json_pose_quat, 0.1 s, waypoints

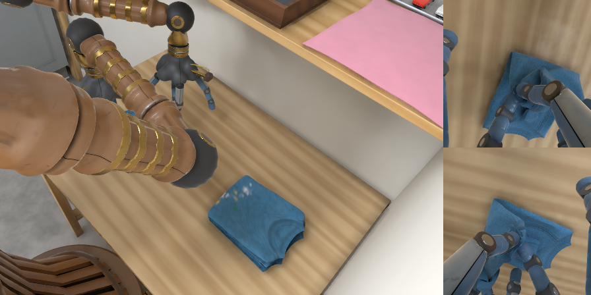R 428 141 956, 7 -8 -99, 52 85 -3, 1, tips 0 -9 179, 115 0 177, 0 12 178, -116 0 177. L 616 97 928, -18 -16 -97, -50 -84 23, 0, tips 0 12 179, 116 0 177, -1 -8 179, -116 0 177. Base. Camera 118 -548 1756, 47 41 -78, 73 -68 8
{"right": {"position": [0.428, 0.141, 0.956], "rotation": [0.045, 0.268, 0.962, -0.030], "gripper": 0.001, "thumb": [0.000, -0.009, 0.179], "index": [0.115, 0.000, 0.177], "middle": [0.000, 0.012, 0.178], "ring": [-0.116, 0.000, 0.177]}, "left": {"position": [0.616, 0.097, 0.928], "rotation": [0.101, 0.956, -0.268, -0.066], "gripper": 0.000, "thumb": [0.000, 0.012, 0.179], "index": [0.116, 0.000, 0.177], "middle": [-0.001, -0.008, 0.179], "ring": [-0.116, 0.000, 0.177]}, "base": [0.000, 0.000, 0.000]}

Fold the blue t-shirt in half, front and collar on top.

{"right": {"position": [0.432, 0.169, 0.946], "rotation": [0.047, 0.240, 0.969, -0.014], "gripper": 0.000, "thumb": [0.000, 0.001, 0.174], "middle": [0.000, -0.001, 0.171]}, "left": {"position": [0.620, 0.117, 0.919], "rotation": [0.114, 0.954, -0.268, -0.068], "thumb": [0.000, 0.003, 0.174], "index": [0.116, 0.000, 0.176], "middle": [0.000, 0.008, 0.170]}, "base": [0.000, 0.001, -0.001]}
